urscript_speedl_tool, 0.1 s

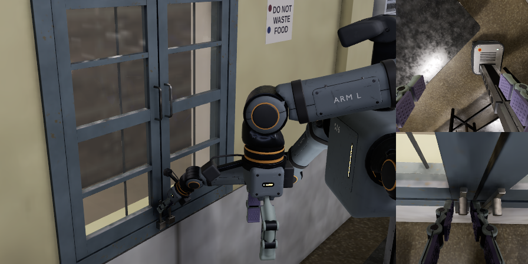R -126 831 1561, -51 74 44, 65 0 76, 26. L 106 419 673, 0 100 0, -7 0 100, 106. Camera 1766, 0 32 95, 100 0 0

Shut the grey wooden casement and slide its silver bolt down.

speedl(in_tool([-0.047, 0.000, -0.040, 0.00, 0.00, 0.00]), a=5) # right
rq_move(192) # right
speedl(in_tool([0.000, 0.000, 0.000, 0.00, 0.00, 0.00]), a=5) # left
rq_move(0) # left
